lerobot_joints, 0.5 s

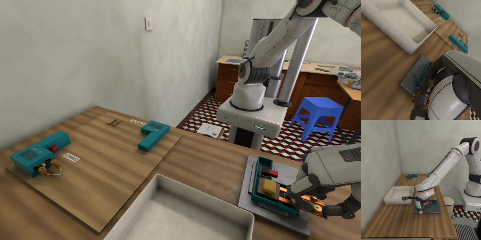R joints -45 36 87 -61 95 103, 548 304 43, 0 0 -100, 27 -96 0, 8, tips 25 46 154, 26 87 157, 9 63 99, -14 58 89, -30 58 80. Torso joints 479. Base. Camera 925 174 433, -71 -48 -51, -57 82 0
{"j1.pos": -44.7, "j2.pos": 35.7, "j3.pos": 87.1, "j4.pos": -61.0, "j5.pos": 94.6, "j6.pos": 103.3, "grip.pos": 6, "thumb_x.pos": 24.6, "thumb_y.pos": 45.9, "thumb_z.pos": 154.4, "index_x.pos": 26.3, "index_y.pos": 86.7, "index_z.pos": 156.9, "middle_x.pos": 8.8, "middle_y.pos": 63.1, "middle_z.pos": 98.9, "ring_x.pos": -13.9, "ring_y.pos": 57.8, "ring_z.pos": 89.1, "little_x.pos": -30.3, "little_y.pos": 57.8, "little_z.pos": 80.3, "t1.pos": 479.1, "forward.pos": 0.0, "left.pos": 0.0, "turn_left.pos": 0.0}

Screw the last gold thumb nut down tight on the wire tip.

{"j1.pos": -44.7, "j2.pos": 35.7, "j3.pos": 87.1, "j4.pos": -61.0, "j5.pos": 94.6, "j6.pos": 103.3, "grip.pos": 0, "thumb_x.pos": 13.4, "thumb_y.pos": 57.1, "thumb_z.pos": 153.5, "index_x.pos": 36.3, "index_y.pos": 75.5, "index_z.pos": 155.5, "middle_x.pos": 8.8, "middle_y.pos": 63.1, "middle_z.pos": 98.5, "ring_x.pos": -13.9, "ring_y.pos": 57.8, "ring_z.pos": 89.2, "little_x.pos": -29.8, "little_y.pos": 57.9, "little_z.pos": 80.4, "t1.pos": 479.1, "forward.pos": 0.1, "left.pos": 0.0, "turn_left.pos": 0.0}
